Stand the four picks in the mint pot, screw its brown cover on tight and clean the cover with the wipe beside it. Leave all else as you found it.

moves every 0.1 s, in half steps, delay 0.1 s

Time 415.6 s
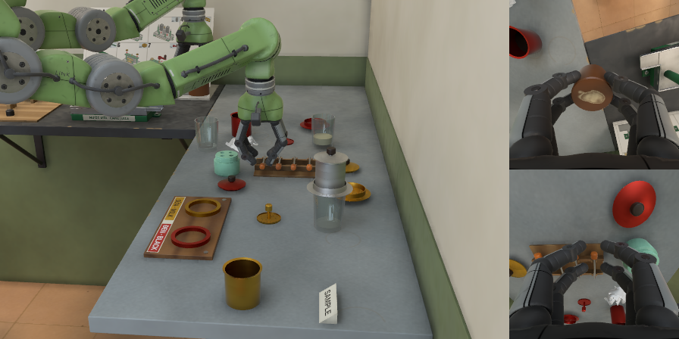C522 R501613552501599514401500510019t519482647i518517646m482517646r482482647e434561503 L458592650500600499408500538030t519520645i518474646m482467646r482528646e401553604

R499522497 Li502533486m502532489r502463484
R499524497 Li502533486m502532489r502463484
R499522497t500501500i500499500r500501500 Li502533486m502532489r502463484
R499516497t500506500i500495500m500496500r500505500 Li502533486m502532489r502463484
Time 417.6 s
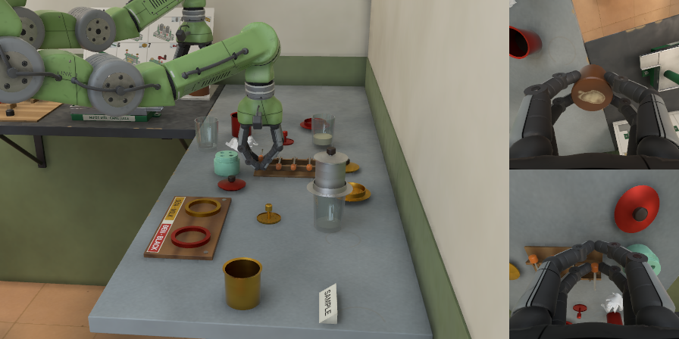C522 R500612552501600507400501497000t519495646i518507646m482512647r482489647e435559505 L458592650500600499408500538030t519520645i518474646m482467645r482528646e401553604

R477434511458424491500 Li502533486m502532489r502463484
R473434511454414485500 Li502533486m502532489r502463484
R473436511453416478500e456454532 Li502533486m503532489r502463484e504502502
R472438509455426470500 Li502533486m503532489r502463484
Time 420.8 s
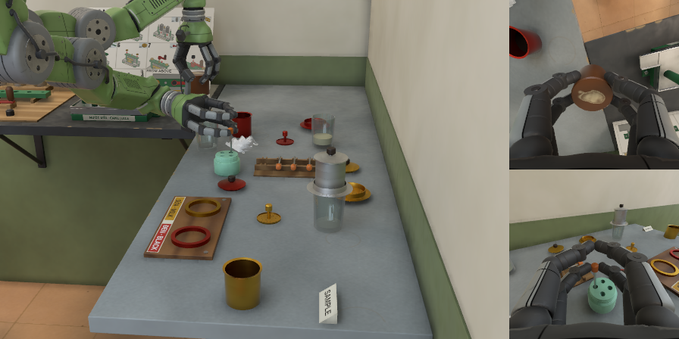C522 R483599562580509441441498420000t519494646i518507646m482512647r482489647e412558534 L458592650500600499408500538030t519520646i518474646m482467645r482528646e401553604

R497514496t500490500i500508500m500503499r500496499 Li503533486m503532489r503463483
Rt500489500i500510500m500505499r500494499 Li503533487m503532489r503463484
Rm500505500r500494500 Li503533487m503532489r503463484
R499498497m500503500r500496500 Li503533487m503532489r503463484
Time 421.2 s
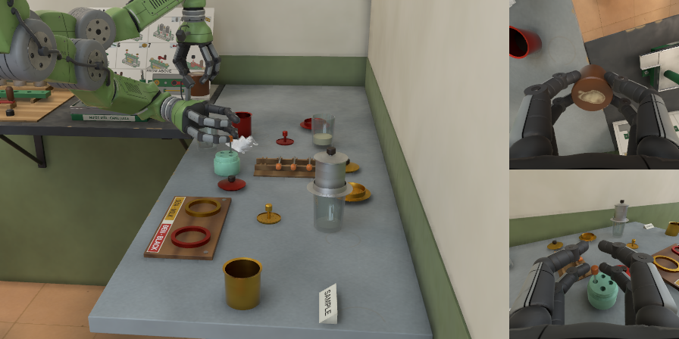C522 R483601562580510441441498419017t519483646i518516646m482517646r482484646e412559534 L458592650500600499408500538030t519520646i518474646m482467645r482528646e401553604

Rr500499500 Li503533486m503532488r503463483
Li503533486m503532488r503463483
R499494497 Li503533486m503532489r503463483
R499488497500502500500 Li503533486m503532489r503463483
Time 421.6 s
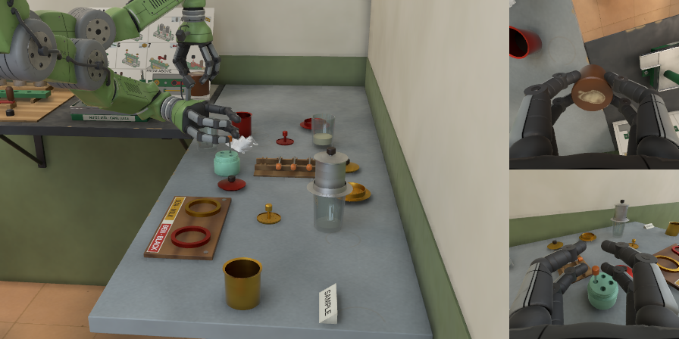C522 R484600563580510441441498420019t519482646i518518646m482518646r482482646e412559534 L458592650500600499408500538030t519520646i518474646m482467645r482528646e401553604

R506480496506508507500 Li503533487m503532489r503463484
R515476492515516516500 Li503533487m503532489r503463484
R526478488525522523500 Li503533487m503532489r503463484
R534486483533528529500 Li503533486m503532489r503463483
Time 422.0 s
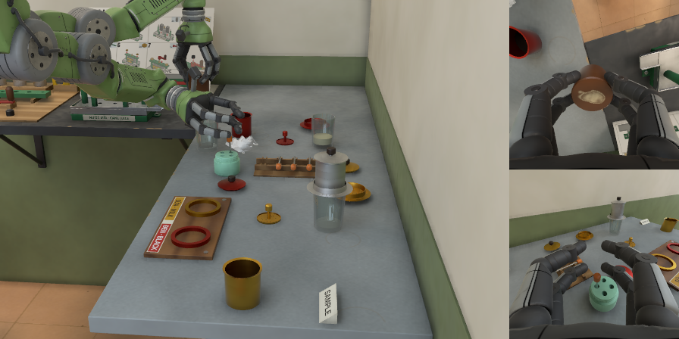C522 R487597561570527434431500427019t519482646i518518646m482518646r482482646e415554535 L458592650500600499408500538030t519520646i518474646m482467645r482528646e401553604

R540490481540532532500 Li503533486m503532489r503463483
R542490480545534532500 Li503533487m503532489r503463484
R541492479546534528500 Li503533487m503532489r503463484
R541492479548532525500 Li503533487m503532489r503463484
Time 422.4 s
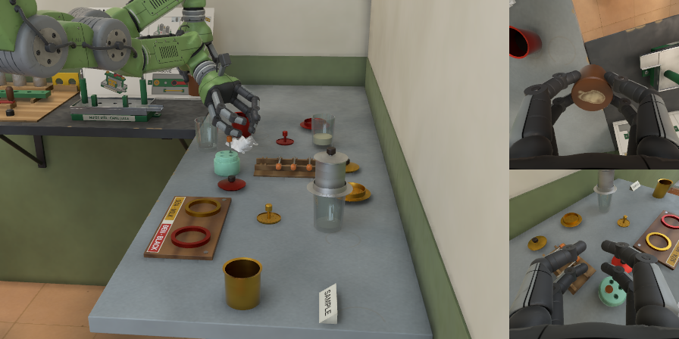C522 R496597557543561434415503447019t519482646i518518646m482518646r482482646e426547534 L458593650500600499408500538030t519520646i518474646m482467645r482528646e401553604

R540496477549532523500 Li503533486m503532488r503463483
R537504478552532520500 Li503533486m503532488r503463483
R532514480554534517500 Li503533486m503532489r503463483
R527524480556534513500 Li503533486m503532489r503463483
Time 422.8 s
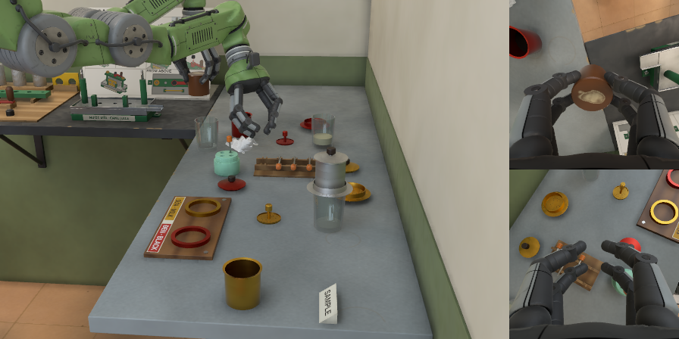C522 R502599554522585452406506468019t519482646i518518646m482518646r482482646e437547527 L458592650500600499408500538030t519520646i518474646m482467645r482528646e401553604

R523532480557532509500 Li503533487m503532489r503463484
R519538483559532506500 Li503533487m503532489r503463484
R517538482556532502500 Li503533487m503532489r503463484
R517538483555530500500 Li503533486m503532488r503463483
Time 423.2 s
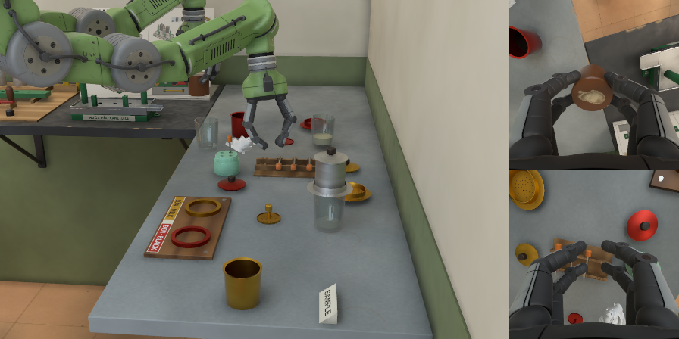C522 R507607552510599487401509494019t519482646i518518646m482518646r482482646e440558514 L458592650500600499408500538030t519520646i518474646m482467645r482528646e401553604

R513532486548524496500 Li503533486m503532488r503463483
R510522489533516496500 Li503533486m503532489r503463483
R503510493520510496500 Li503533486m503532489r503463483
Re501520494 Li503533487m503532489r503463484
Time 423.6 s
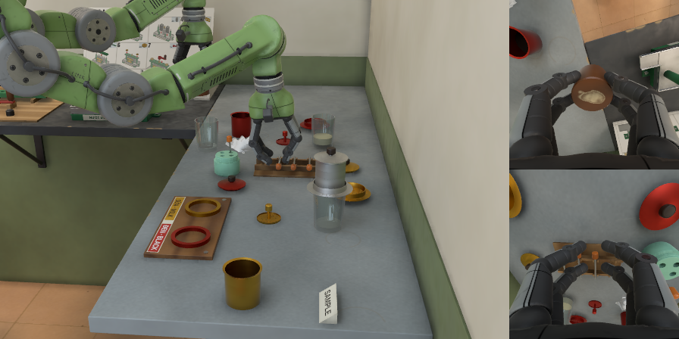C522 R509612551512598512401511511019t519482646i518518646m482518646r482482646e437567504 L458592650500600499408500538030t519520646i518474646m482467645r482528646e401553604

R498500499 Li503533487m503532489r503463484
Li503533486m503532488r503463483
Li503533486m503532488r503463483
R499498497 Li503533486m503532489r503463483
R499500497 Li503533486m503532489r503463483
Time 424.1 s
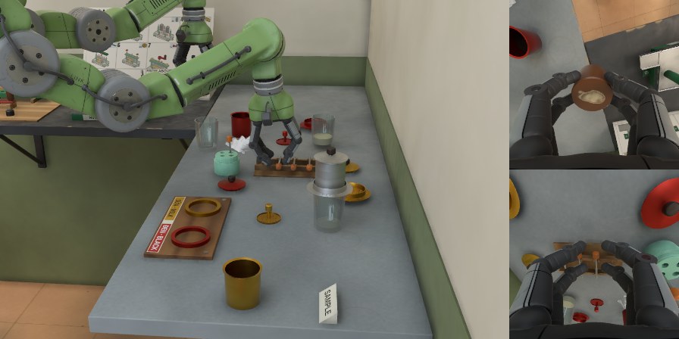C522 R509612551512598512401511511019t519482646i518518646m482518646r482482646e437568504 L458592650500600499408500538030t519520646i518474646m482467645r482528646e401553604

R499506497 Li503533487m503532489r503463484
R497512496 Li503533487m503532489r503463484
R500518496502498501500 Li503533486m503532488r503463483
R500524496 Li503533486m504532489r503463483
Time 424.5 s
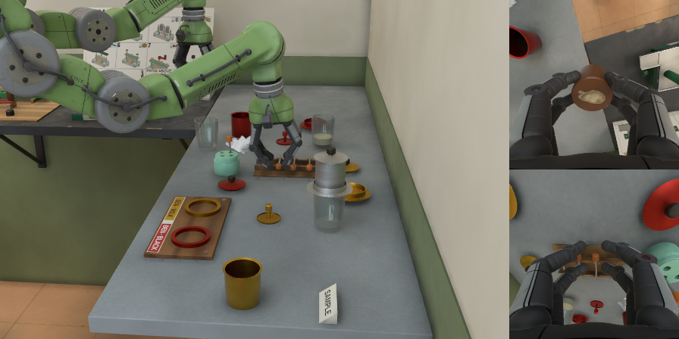C522 R509615551512598513401511510019t519482646i518518646m482518646r482482646e437569504 L458592650500600499408500538030t519520646i518474646m482467645r482528646e401553604

R499524497 Li503533486m504532489r503463483
R497520496t500502500i500498500m500498500r500502500 Li503533487m504532489r503463484
R497512496500500500500t500504500i500496500m500496500r500504500 Li503533487m504532489r503463484
R497508496m500496500 Li504533486m504532489r503463483
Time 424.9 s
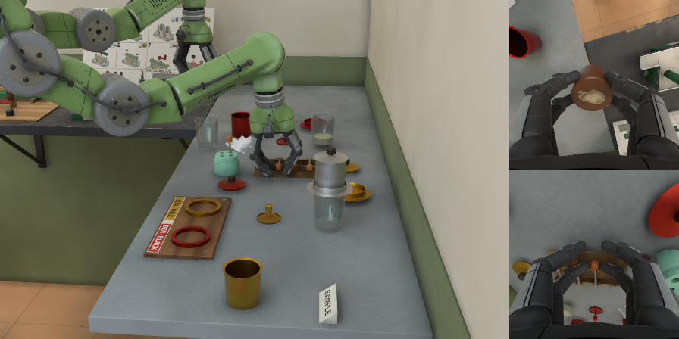C522 R509619550512598513401510510016t519484646i518516646m482516646r482484646e436570503 L458592650500600499408500538030t519520646i518474646m482467645r482528646e401553604

Rt500504500i500496500m500496500r500504500 Li504533486m504532489r503463483
Rt500504500i500496500m500496500r500504500 Li504533486m504532489r503463483
Rt500504500i500496500m500496500r500504500 Li504533487m504532489r503463484
Rt500504500i500496500m500501500r500499500 Li504533487m504532489r503463484
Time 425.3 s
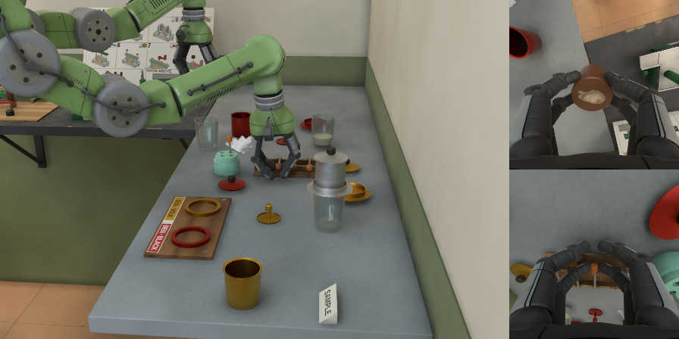C522 R509620550512599513401510510006t519489646i518512646m482513647r482487647e436570503 L458592650500600499408500538030t519520646i518474646m482467645r482528646e401553604

Rt500504500i500496500m500501500r500499500 Li504533486m504532489r503463483
R498500499t500504501i500496501 Li504533486m504532489r503463483
R498498499t500504500i500496500 Li504533486m504532489r503463483
R499492497t500501499i500498499m500497499r500502499 Li504533487m504532489r503463484
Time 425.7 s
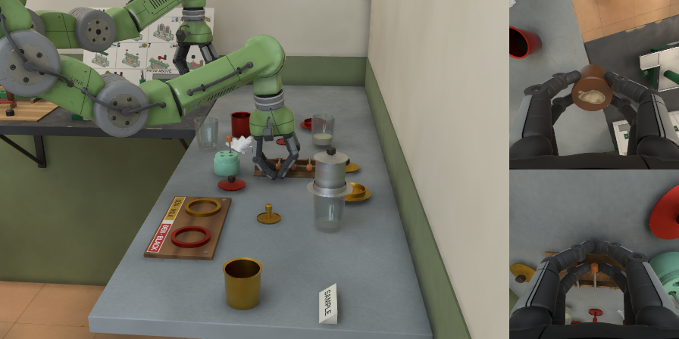C522 R509620551512599513401510510000t519494647i518508647m482514647r482486647e436570503 L458592650500600499408500538030t519520646i518474646m482467645r482528646e401553604

R499480497500498500500t500504497i500493496m500491497r500508497 Li504533487m504532489r504463484
R496460498495490502500t500504498i500494497m500492498r500507498 Li504533486m504532489r504463483
R496440500486476502500i500495498m500494498 Li504533486m504532489r504463483
R494418504474454499500t500503499e523454535 Li504533486m504532489r504463483
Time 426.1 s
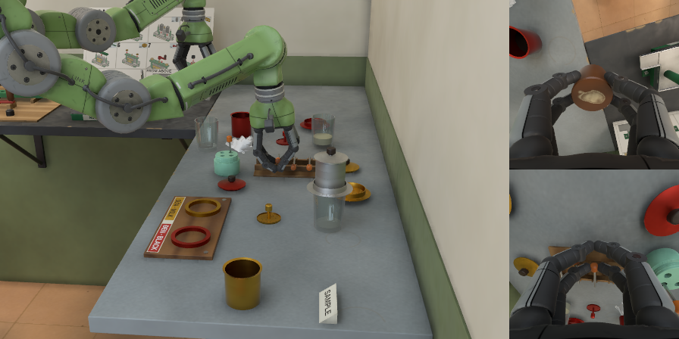C522 R509612550510599509401510501000t519494646i518507646m482512647r482488646e438567505 L458592650500600499408500538030t519520646i518474646m482467645r482528646e401553604

R489404506462434496500e520444547 Li504533486m504532489r504463483
R483396508454420490500 Li504533486m504532489r504463483
R478396509450416483500 Li504533486m504532489r504463483
R466414511452426475500 Li504533486m504532489r504463483
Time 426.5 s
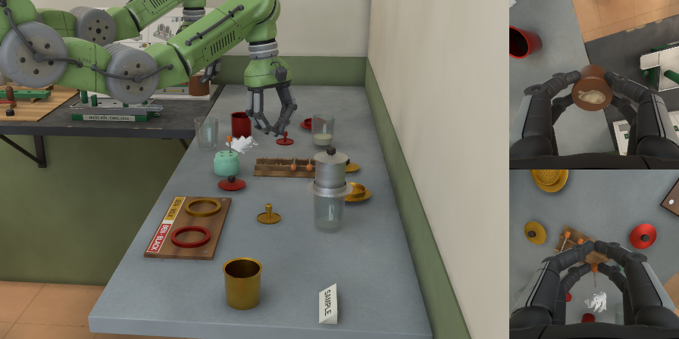C522 R507592552519597486415509448000t519494646i518507646m482512647r482488646e437556514 L458593650500600499408500538030t519520646i518474646m482467645r482528646e401553604

R455436512453440469500 Li504533486m504532489r504463483
R444468516453460463500 Li504533486m504532489r504463483
R438490519455480459500 Li504533486m504532489r504463483
R438502519457494455500i500496498 Li504533486m504532489r504463483
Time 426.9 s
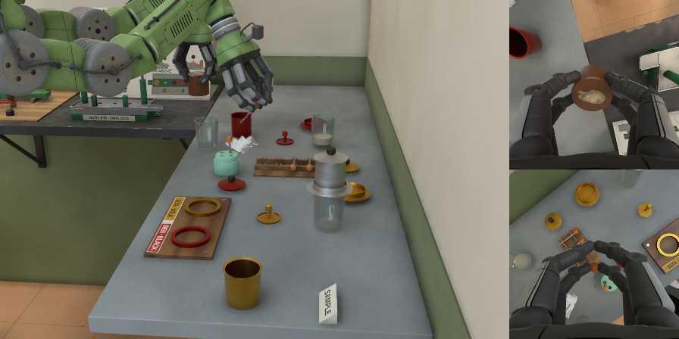C522 R497583555549580466438506422000t519494646i518507646m482512647r482488646e422558517 L458592650500600499408500538030t519520646i518474646m482467645r482528646e401553604

R440504520458498454500t500502499 Li504533486m504532489r504463483
R442508519458500454500 Lt498484494i504533486m504532489r504463483
R445514518459500452500 Li504533486m504532489r504463483
R452524513461498455500 Li504533486m504532488r504463483
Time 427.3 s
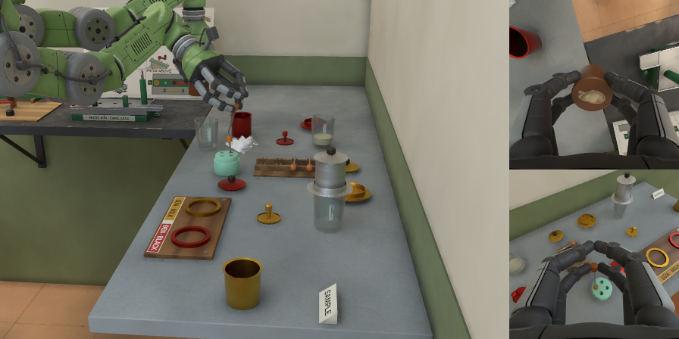C522 R485584559571546447440502420000t519494646i518507646m482512647r482488646e411563521 L458592650500600499408500538030t518521646i518474646m482467645r482528646e401552604

R461532508464498459500 Li504533486m504532488r504463483
R473530505473498468500 Li504533486m504532489r504463483
R486522502483498479500 Li504533486m504532489r504463483
R494512499492500489500 Li504533486m504532489r504463483
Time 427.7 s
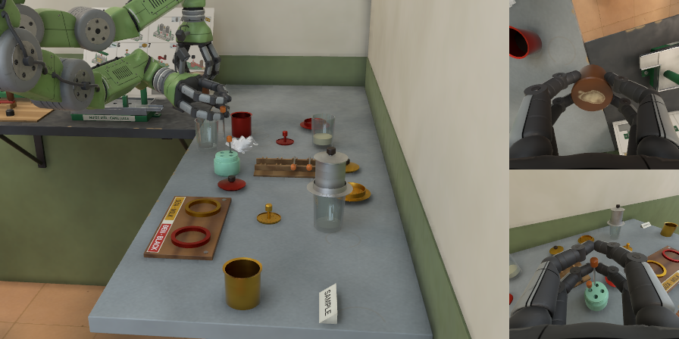C522 R480589561580515442441500419000t519494646i518507646m482509645r482491645e407566524 L458592650500600499408500538030t518521646i518474646m482467645r482528646e401553603

R496504498497500496500 Li504533487m504532489r504463484
Li504533487m504532489r504463484
Li504533486m504532489r504463483
Li504533486m504532489r504463483
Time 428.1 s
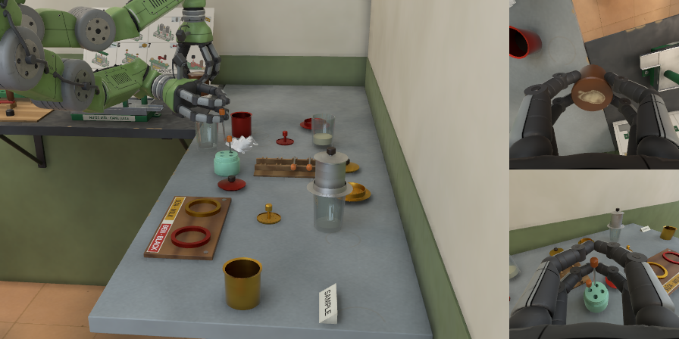C522 R479589561580514442441500419000t519494646i518507646m482509645r482491645e407566524 L458592650500600499408500538030t518521646i518474646m482467645r482528646e401553603

Li504533486m504532489r504463483
Li504533486m504532489r504463483
Li504533486m504532489r504463483
Li504533486m504532489r504463483
Li504533486m504532489r504463483
Li504533486m504532489r503463483
Li504533486m504532489r503463483
Li504533486m504532489r503463483
Li504533486m504532489r503463483
Li504533486m504532489r503463483
Rt500502499i500497499 Li504533486m504532489r503463483
Lt499483493i504533486m504532489r503463483
R498498495 Li503533486m504532489r503463483
Li503533486m504532489r503463483
Li503533486m504532489r503463483
Li503533486m503532489r503463483
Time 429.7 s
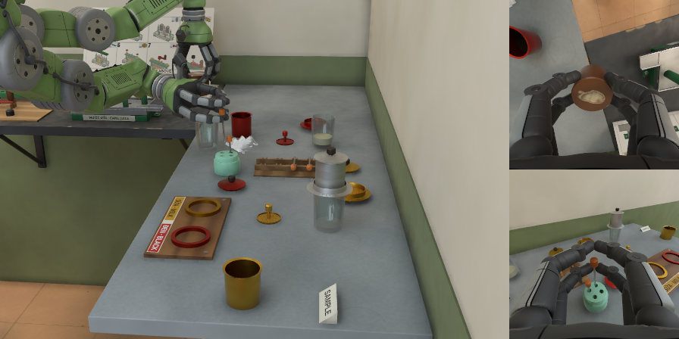C522 R480589561580514442441500419000t519494646i518507646m482509645r482491645e407566524 L458592650500600499408500538030t518521646i518474646m482467645r482528646e401553604

Li503533486m503532489r503463483
Li503533486m503532489r503463483
Li503533486m503532489r503463483
Li503533486m503532489r503463483
R498496499 Li503533486m503532489r503463483
Li503533486m503532489r503463483
Li503533486m503532489r503463483
Li503533486m503532489r503463483
Ri500496498 Li503533486m503532489r503463483
Li503533486m503532489r503463483
Li503533486m503532489r503463483
R497500496 Li503533486m503532489r503463483
Li503533486m503532489r503463483
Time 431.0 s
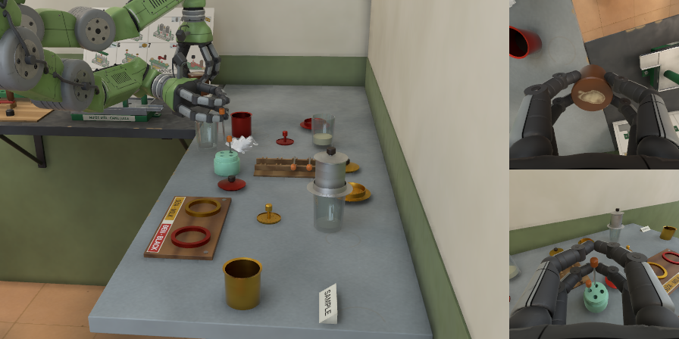C522 R479589561580514442441500419000t519494646i518507646m482509645r482491645e407566524 L458592650500600499408500538030t518521646i518474646m482467645r482528646e401553604

R498500495 Li503533486m503532489r503463483
Li503533486m503532489r503463483
Li503533486m503532489r503463483
Li503533486m503532489r503463483
Li503533486m503532489r503463483
Li503533486m503532489r503463483
Re501510503 Li503533486m503532489r503463483
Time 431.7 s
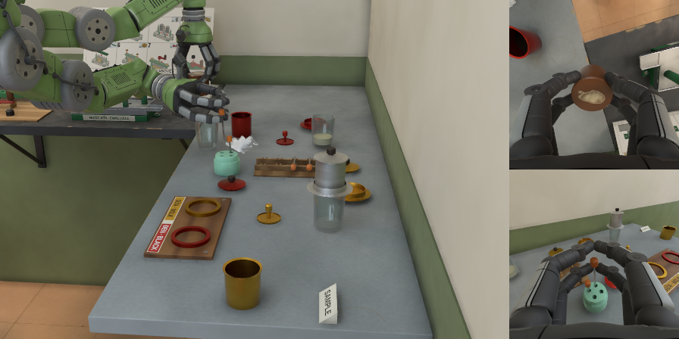C522 R479589560580514442441500419000t519494646i518507646m482509645r482491645e407566524 L458592650500600499408500538030t518521646i518474646m482467645r482528646e401553604

R505504494 Li503533486m503532489r503463483
R510510487504500502500 Li503533486m503532489r503463483
R517518483505500504500 Li503533486m503532489r503463483
R518526480504500506500 Li503533486m503532489r503463483
